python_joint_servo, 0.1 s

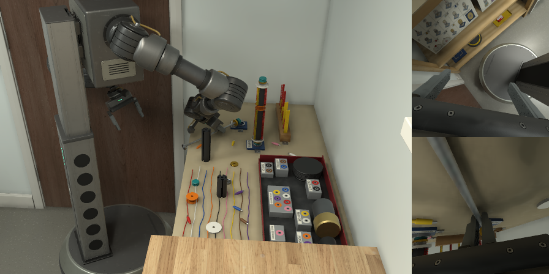R joints 61 22 -123 103 1 -68 111, 490 -92 790, 68 14 -72, -20 98 0, 7. L joints -29 28 -68 136 55 -60 107, 134 105 807, 30 -34 -89, -95 -18 -25, 110. Torso joints 821. Base. Camera -273 -1612 1814, 35 77 -53, 91 -41 1
right.servo_j([1.061, 0.384, -2.142, 1.798, 0.020, -1.190, 1.932])
right.gripper.move(0.007)
left.servo_j([-0.501, 0.497, -1.183, 2.370, 0.956, -1.043, 1.863])
left.gripper.move(0.110)
torso.move(0.821)
base.move(0.000, 0.000, 0.000)

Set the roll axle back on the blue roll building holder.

right.servo_j([1.064, 0.395, -2.125, 1.819, 0.004, -1.203, 1.930])
right.gripper.move(0.000)
